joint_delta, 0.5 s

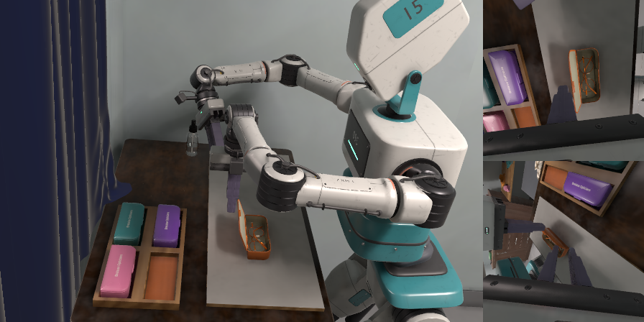R joints 90 56 -90 82 -45 86 3, 455 -206 161, -24 67 -70, 24 -66 -71, 24. L joints 94 6 -89 86 -86 92 -10, 425 -42 121, 0 0 -100, -100 1 0, 0. Torso joints 273. Base. Camera 541 1197 940, -9 -87 -48, -99 5 10

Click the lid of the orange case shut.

L484500486502481482501500 B500500500
